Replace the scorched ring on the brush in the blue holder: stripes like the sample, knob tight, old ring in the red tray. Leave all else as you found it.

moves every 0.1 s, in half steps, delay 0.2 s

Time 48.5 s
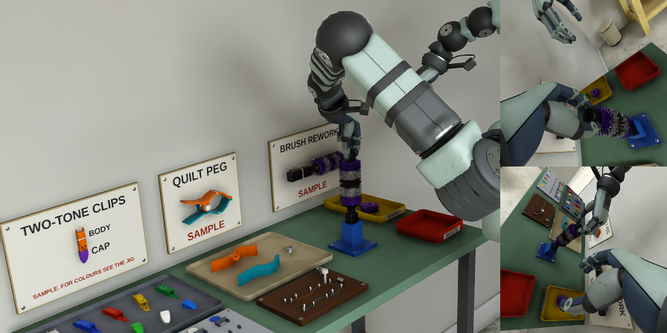C516 R590588627500600500402500480058t512504605i520574606m505574606r491534556e675523600 L547600603500600500455500410023t513479605i520444606m505443606r492466556e535527514

L501498496501396503500t504470488i498513496m499515494
L501498498499396502500i498514495m499516493r500500498
L500500500500396500500t504471488r500500498
L498500499500394500500r500500498
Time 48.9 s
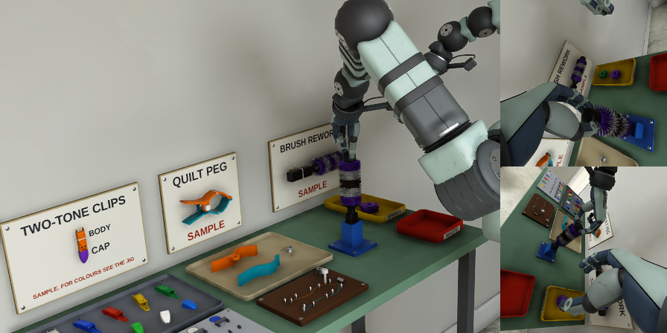C516 R590588627500600500402500480058t512504605i520574606m505574606r491534556e675523600 L547600603500600500519500402020t512477604i520446605m505444605r492466553e545521514

L498498496502400501500t503478492i499510497m500512495
L501498496502432501500t501492498i500504499m500504499r500500501
L499498497500470500500t500501500i500499500m499500500
L498498496500494500500m499499500
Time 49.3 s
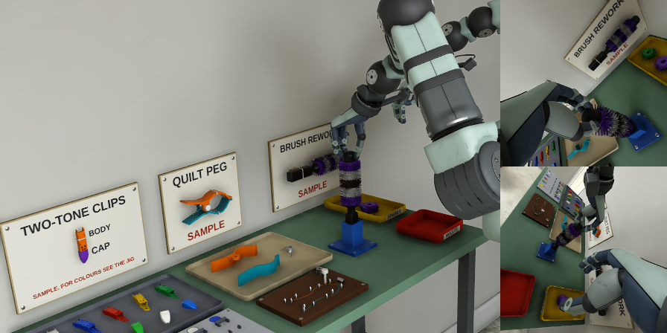C516 R590588628500600500402500480058t512504605i520574606m505574606r491534556e675523600 L547600603500600500580500439020t512477604i520446605m505444605r492466551e563520526

L498500499500506500500i499499500
L497500519500518500500t501500500i500499500m500499500
L491500542500530500500t500502500i500497500m500497500
L477500545500534500500t501506500i500493500m500493500r500500501
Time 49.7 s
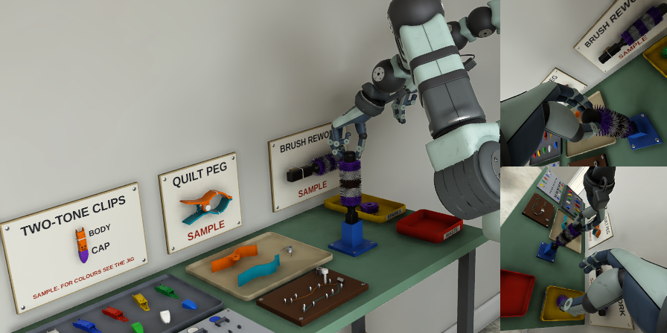C516 R590588627500600500402500480058t512504605i520574606m505574606r491534556e675523600 L547600603500600501586501449024t512480605i520444605m505442606r492466552e566521528

L462498535500534500500t501507499i500490500m501491499r500500502
L461500512501534498500r500500502
L468498490503536499500t499505499i500495500r500500502e444500472
L484498470502536501500m500499500
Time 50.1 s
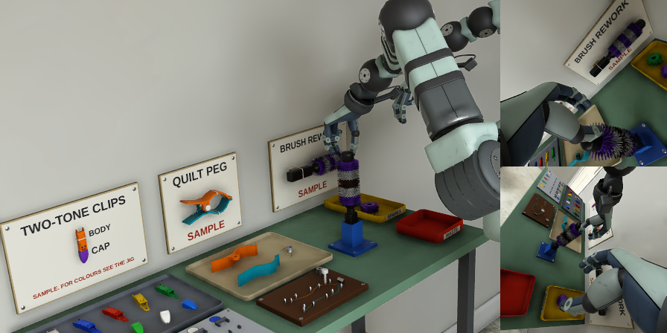C516 R590588628500600500402500480058t512504605i520574606m505574606r491534556e675523600 L543600612499600500573500431036t513486605i520438605m505436606r492466553e562523530

L500498461500534500500t495503500
L523498465500534500500t496504500
L542500477500536500500
L550500497500536500500t500506501
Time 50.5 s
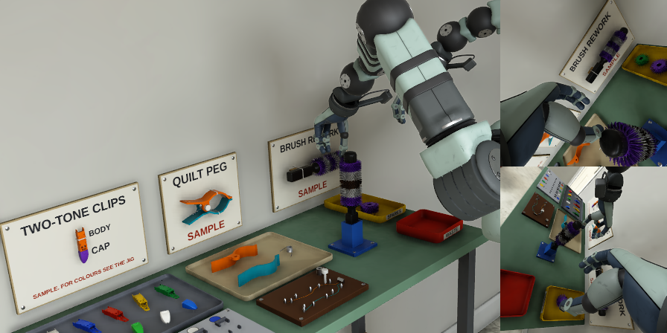C516 R590588627500600500402500480058t512504605i520574606m505574606r491534556e675523600 L539599608499600501552501414039t512484604i520433605m505433605r492466555e551521521

L547498517500536500500t502503501
L531498533501534498500t505500501
L514498541501534498500t507495501
L490500532500534500500t504494500
